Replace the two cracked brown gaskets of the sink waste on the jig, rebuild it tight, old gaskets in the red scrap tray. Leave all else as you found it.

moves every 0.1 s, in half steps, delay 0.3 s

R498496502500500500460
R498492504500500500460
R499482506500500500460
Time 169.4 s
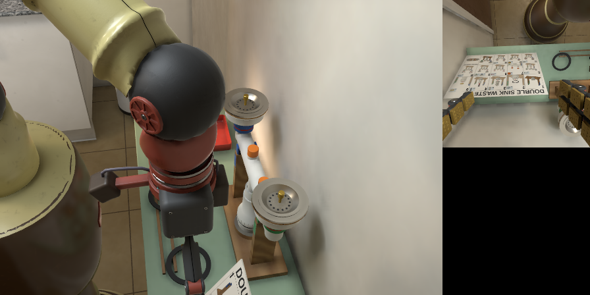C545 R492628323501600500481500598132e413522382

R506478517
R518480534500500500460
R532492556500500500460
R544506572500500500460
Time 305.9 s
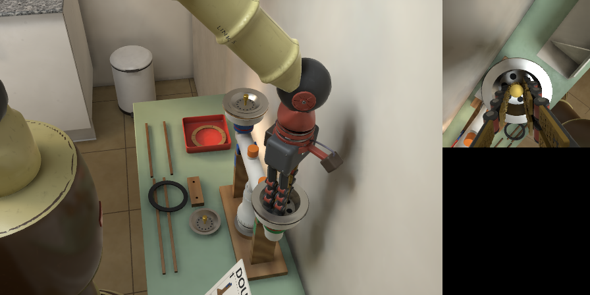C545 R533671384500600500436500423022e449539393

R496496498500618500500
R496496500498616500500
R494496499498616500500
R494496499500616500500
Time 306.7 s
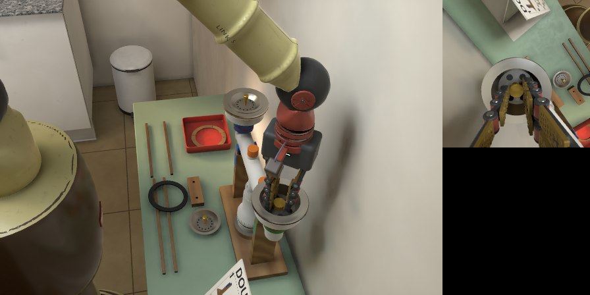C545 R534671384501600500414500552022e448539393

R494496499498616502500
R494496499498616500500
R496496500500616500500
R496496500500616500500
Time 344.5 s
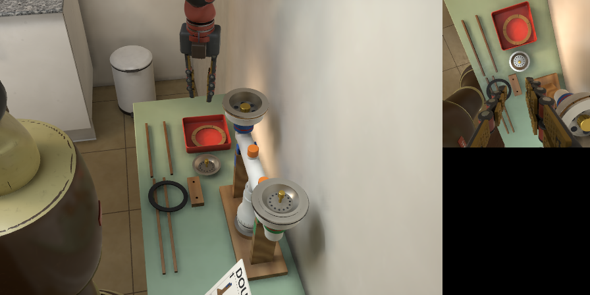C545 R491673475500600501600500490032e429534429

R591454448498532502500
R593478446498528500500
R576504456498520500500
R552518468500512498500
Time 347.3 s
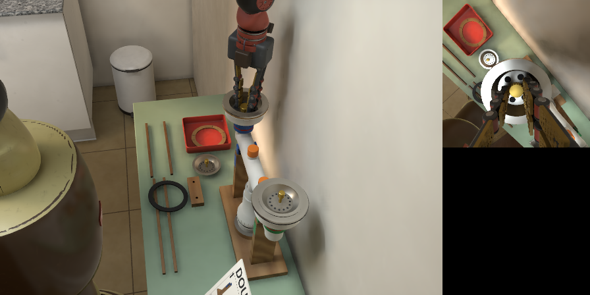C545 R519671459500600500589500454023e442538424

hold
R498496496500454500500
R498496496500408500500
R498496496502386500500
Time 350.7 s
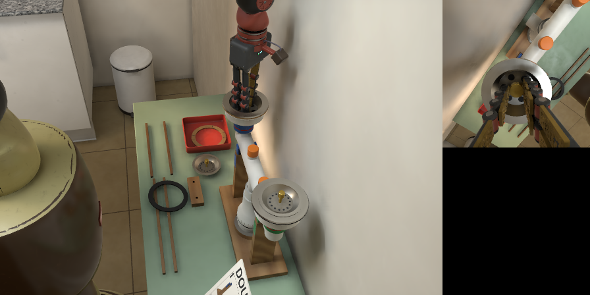C545 R519671459500600500436500423024e442538424

R496496496500546500500
R498496496500586500500
R498496498500610498500
R498496498500614498500
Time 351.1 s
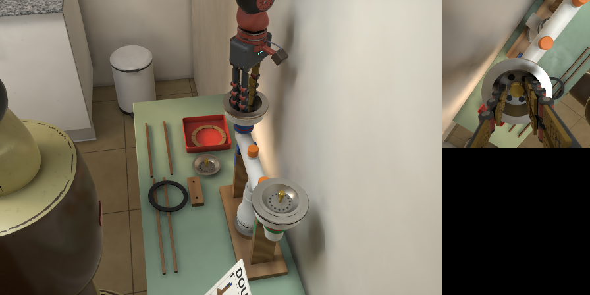C545 R519671459500600500435500424031e442538424

R498496498500616500500
R498496496500616500500
R498498496500616500500
R498498498500614500500
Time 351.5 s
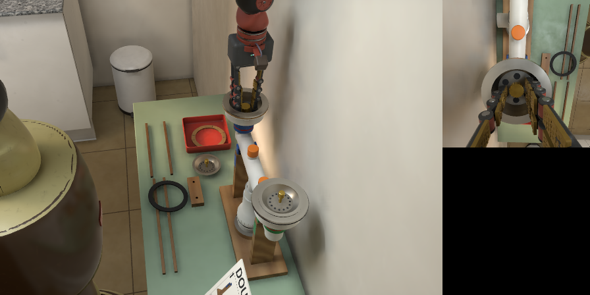C545 R519671459500600500401500483031e442538424

R498496498500614500500
R498496498498614500500
R496496496498616500500
R496496498500616500500
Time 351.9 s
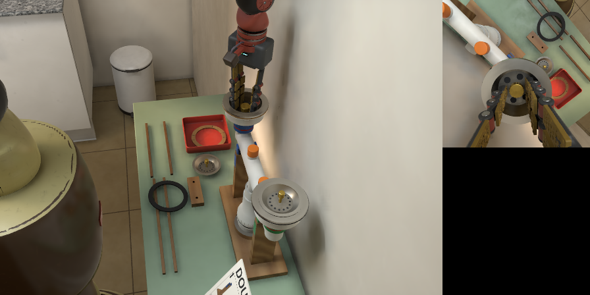C545 R519671459500600500421500561031e442538424

R498496498500616498500
R498496498500614498500
R498498498500614500500
R498498496500614500500
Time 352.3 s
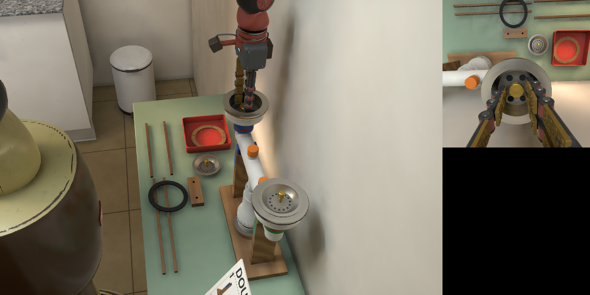C545 R519671459500600500490500600031e442538424

R498496496500616500500
R498496498500616498500
R496496498500614500500
R496496498500614500500
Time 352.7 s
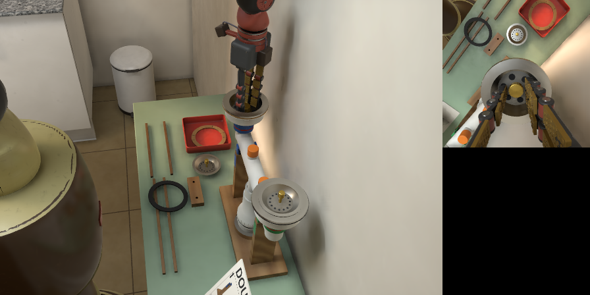C545 R519671459500600500558500582031e442538424

R498496498500616500500
R498496498498608498500
R498498496498570500500
R498496498500528500500
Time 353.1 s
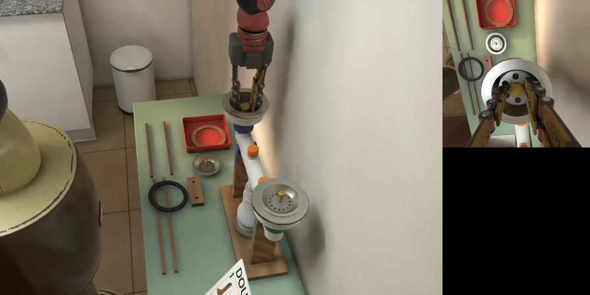C545 R519671459499600500600501504031e442538424

hold
R498496498500498498483
hold
R496498498500500500500
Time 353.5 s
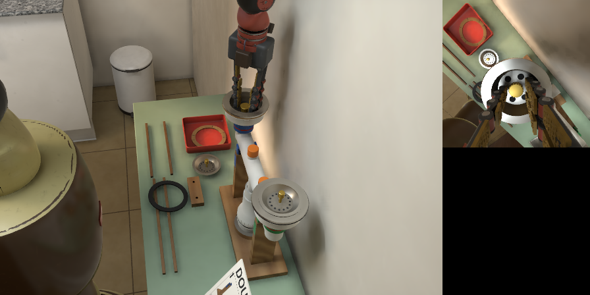C545 R519671459499600500588500453031e442538424

hold
R498496496
hold
hold
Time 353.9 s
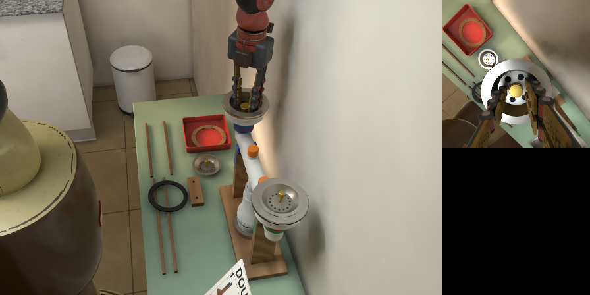C545 R519671459500600500589500454031e442538424

hold
hold
hold
R498496496500492500500
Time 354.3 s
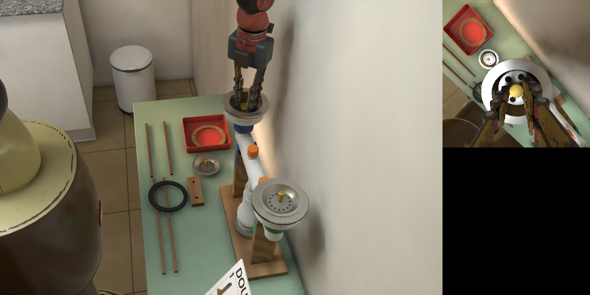C545 R519671459500600500589500454023e442538424

R498496496500454500500
R498496496502412500500
R498496496502390500500
R498496496502384500500
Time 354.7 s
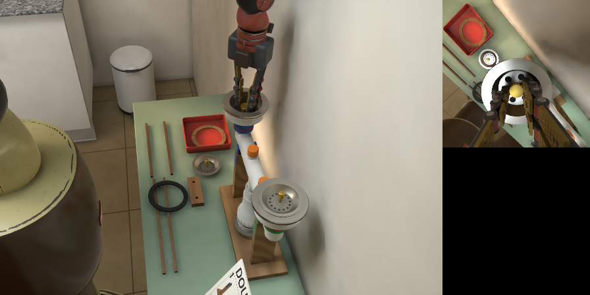C545 R519671459500600500589500455022e442538424

R498496498500384500500
R498496498500384500500
R500496498500384502500
R500496498500384502500
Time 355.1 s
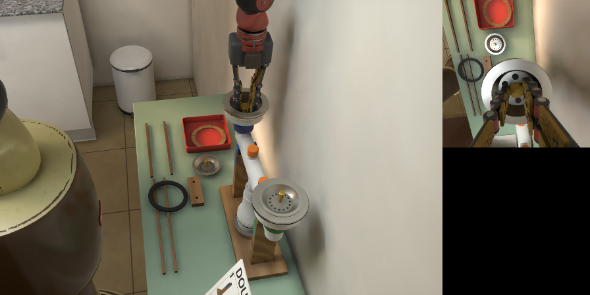C545 R519671459500600500597500522022e442538424

R498496498500384500500
R498496498500384500500
R498496498500386500500
R498496498500386500500
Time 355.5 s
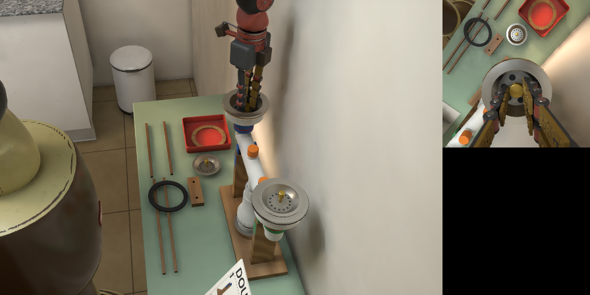C545 R519671459500600500550500587022e442538424

R498496498500384502500
R498496498500384502500
R498496498502384502500
R498496498502386500500
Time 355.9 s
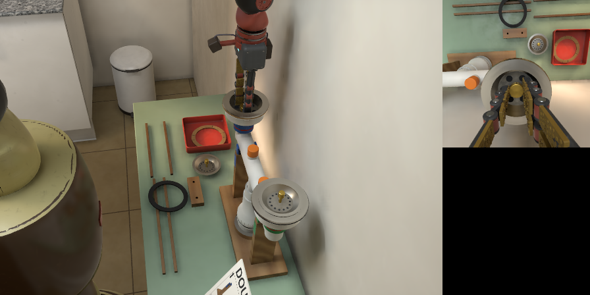C545 R519671459500600500471500596022e442538424

R498496498502386500500
R498496498502384500500
R498496498502384502500
R498496498502386502500
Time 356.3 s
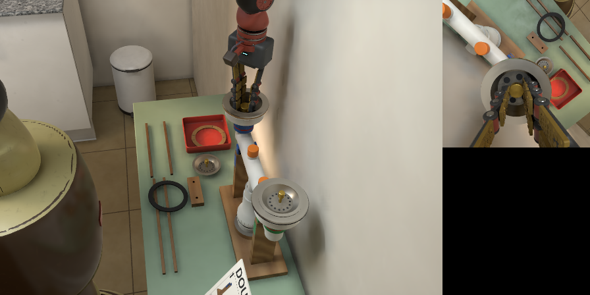C545 R519671459500600500410500544022e442538424

R498496498500386500500
R498498498500392500500
R498498498500430500500
R498498496500472500500
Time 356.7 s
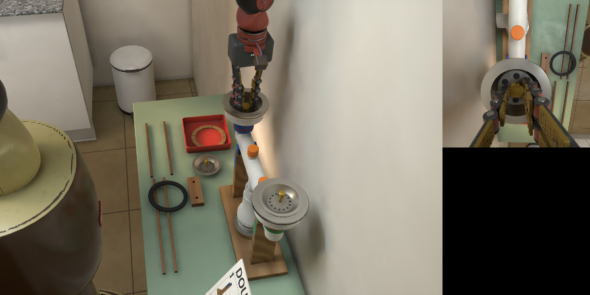C545 R519671459500600500406500465022e442538424

hold
hold
R498498496500500500510
R498498498500500500509
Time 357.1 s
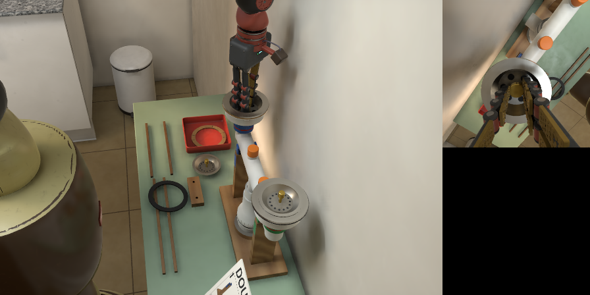C545 R519671459500600500436500423022e442538424

hold
hold
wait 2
R496496496500508500500
R496494496500546500500
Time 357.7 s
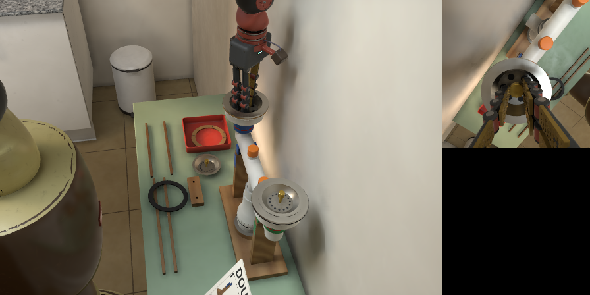C545 R519671459500600500436500423025e442538424

R496496496500586500500
R498496498500610500500
R498498498500614500500
R498496498500616498500
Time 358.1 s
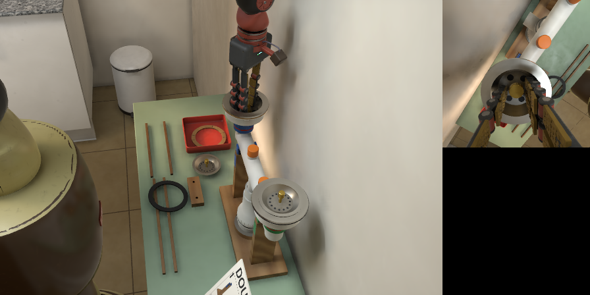C545 R519671459500600500432500426031e442538424

R498496498500616498500
R498496498500614500500
R498496498500614500500
R498496496498616500500
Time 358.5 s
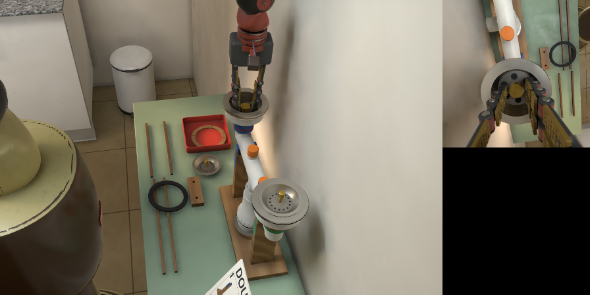C545 R519671459500600500400500504031e442538424

R498496496498616500500
R498498498500614500500
R498498498500614498500
R496496498500616498500
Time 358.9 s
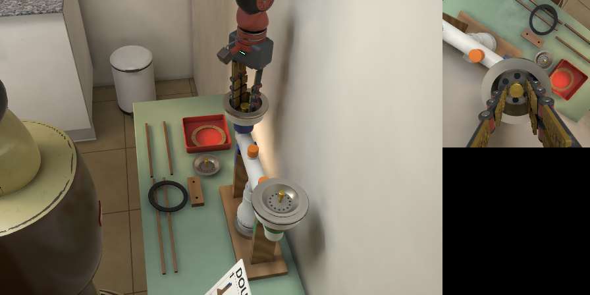C545 R519671459500600500435500576031e442538424

R496496498500616500500
R498496498500614500500
R498496496500614500500
R498496496500614500500
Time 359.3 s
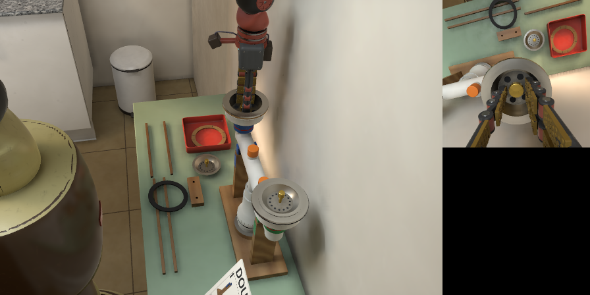C545 R519671459500600500511500599031e442538424

R498496498500616500500
R498496498500616498500
R498496498498616498500
R496498498498614500500
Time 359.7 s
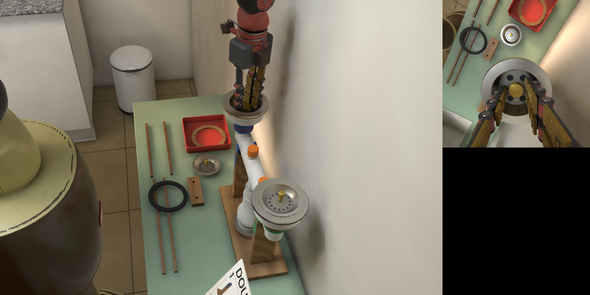C545 R519671459499600500580500561031e442538424

R498498498500606500500
R498496498500570498500
hold
R496496498500504500500
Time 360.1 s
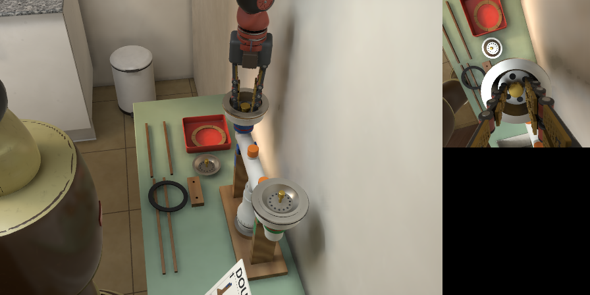C545 R519671459500600500600500493031e442538424

R498498496500500500483
hold
R498496498
hold
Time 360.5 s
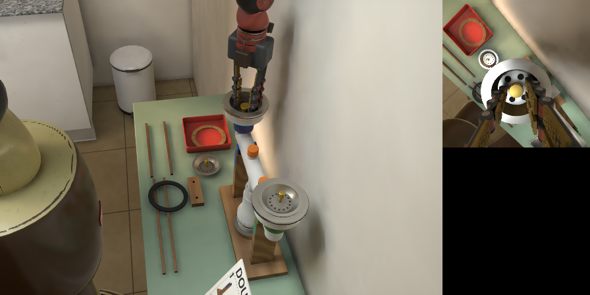C545 R519671459500600500589500454031e442538424

hold
hold
hold
hold
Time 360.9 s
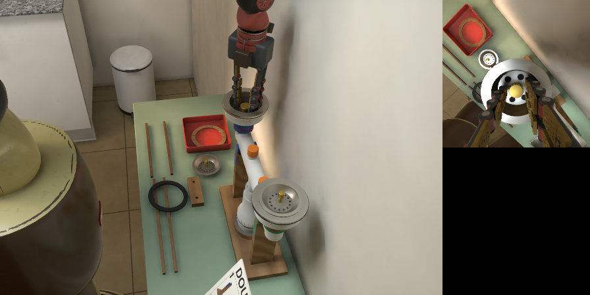C545 R519671459500600500589500453031e442538424

hold
hold
R498496496500492500500
R498496496502454500500
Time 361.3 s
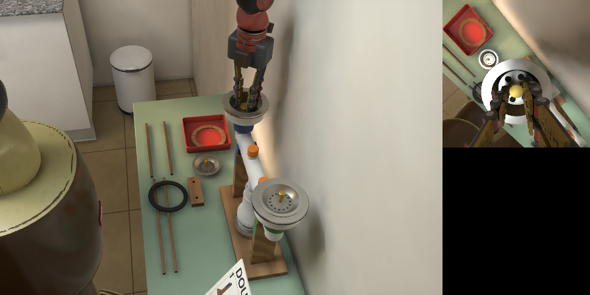C545 R519671459500600500589500454023e442538424

R498496496502412500500
R498496496500390500500
R498496496500386500500
R498496496500384502500
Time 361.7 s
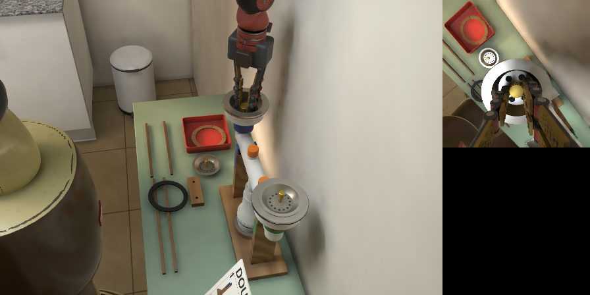C545 R519671459500600500594500465022e442538424

R498496496500384502500
R498496496500384502500
R498498496502386500500
R498498498502386500500
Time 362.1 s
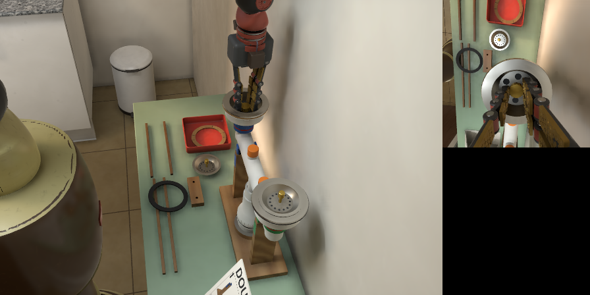C545 R519671459500600500595500533022e442538424

R500498498500384500500
R500498498500384500500
R498498498500384500500
R498498498500386500500
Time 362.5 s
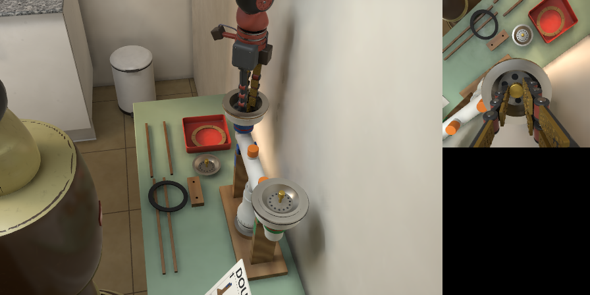C545 R518671459500600500541500591022e442538424

R498498498500386500500
R498498498502384502500
R498498498502384502500
R498498498502384500500
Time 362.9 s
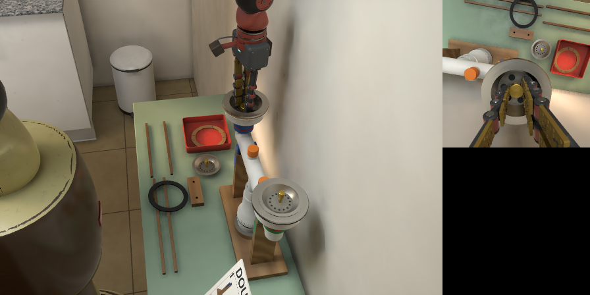C545 R519671459500600500452500588022e442538424

R498498498502386500500
R498498498500386500500
R498498498500384500500
R498498498500384502500
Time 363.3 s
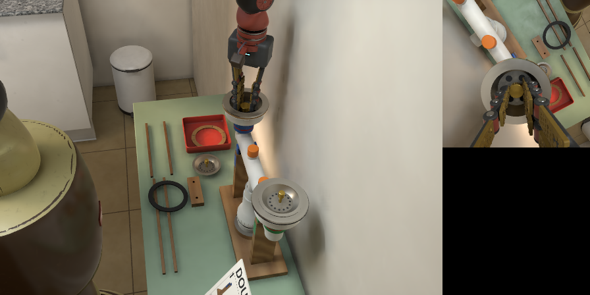C545 R519671459500600500403500525022e442538424

R498498498500392502500
R498498498500430502500
R498498498502472500500
hold
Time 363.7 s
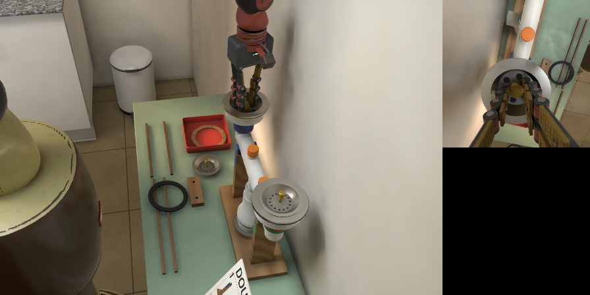C545 R519671459500600500416500446022e442538424

R498498498500500500500
hold
hold
R498498498500500500510
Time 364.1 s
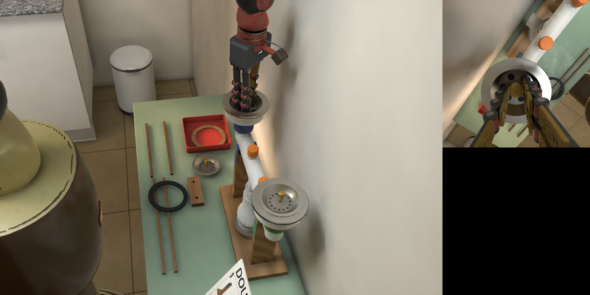C545 R519671459500600500436500423022e442538424

R498498498500500500509
hold
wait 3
R496496496500508500500
R496496496500546500500
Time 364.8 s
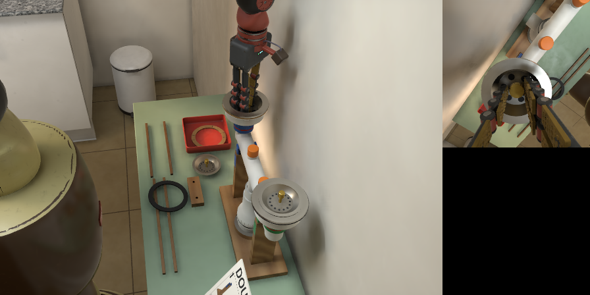C545 R519671459500600500436500423032e442538424

R498496496500588500500
R498496498500610498500
R498496498500614498500
R496496498500616500500
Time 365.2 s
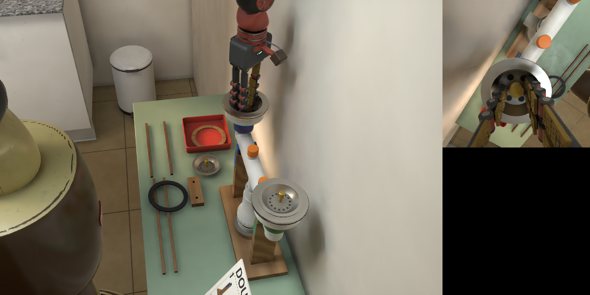C545 R519671459500600500433500426031e442538424

R498496496500616500500
R498498496498614500500
R498498498498614500500
R498496498500616500500
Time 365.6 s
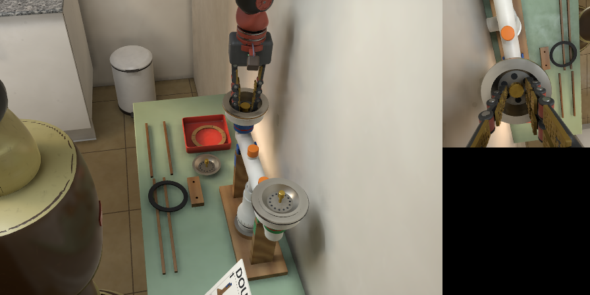C545 R519671459500600500400500504031e442538424

R498496498500616498500
R498496496500614498500
R496496498500614500500
R498496498500616500500
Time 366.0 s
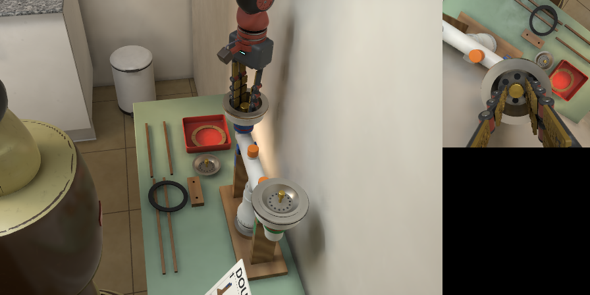C545 R519671459500600500435500576031e442538424

R498498498500616500500
R498498498500614500500
R498496496500614500500
R498496496500616498500
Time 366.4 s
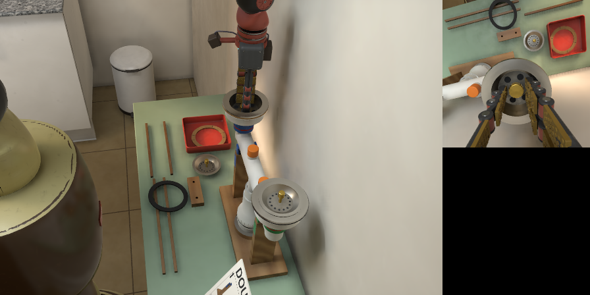C545 R519671459500600500511500599031e442538424

R498496498498616498500
R496496498498614500500
R498496498500614500500
R498498498500614498500
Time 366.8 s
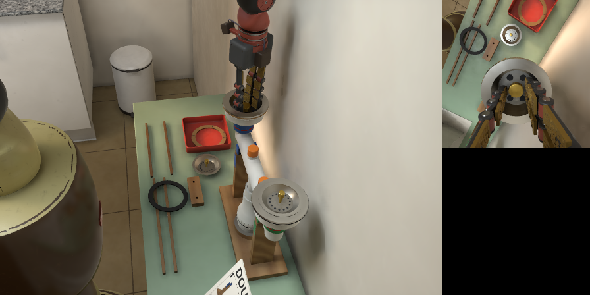C545 R519671459500600500580500560031e442538424

R498496498500608498500
R496496498500570500500
R498496496500528500500
hold
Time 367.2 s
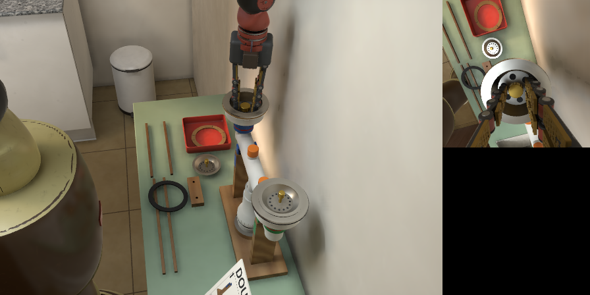C545 R519671459500600500599500483031e442538424

R498496498500500500483
hold
hold
hold
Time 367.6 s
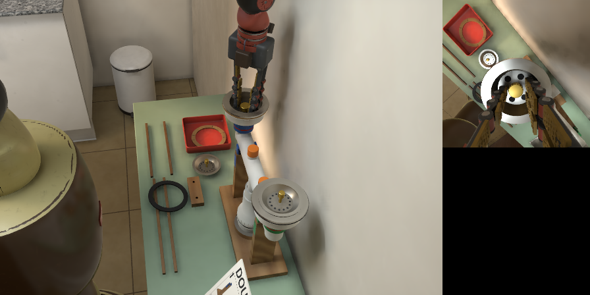C545 R519671459500600500589500454031e442538424

hold
hold
hold
hold
hold
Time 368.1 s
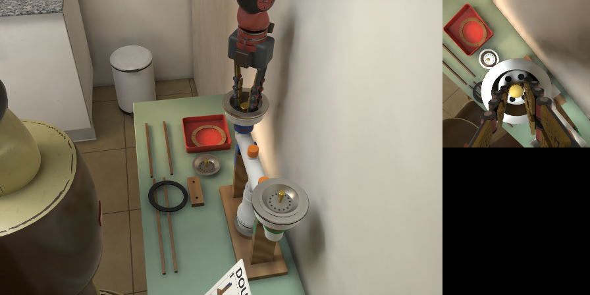C545 R519671459499600500589500454024e442538424

hold
R498498496500492498500
R498496496500454500500
R498496496502414500500
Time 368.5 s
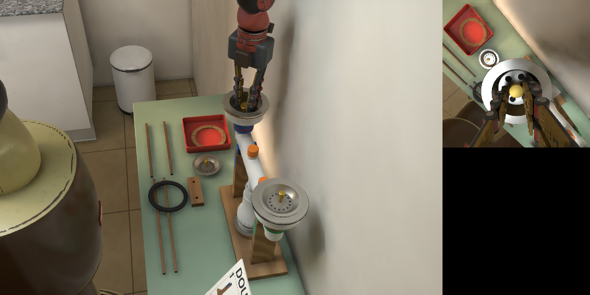C545 R519671459499600500589500454022e442538424

R498498496502390500500
R498498498502384500500
R498498498500384500500
R498498498500386500500
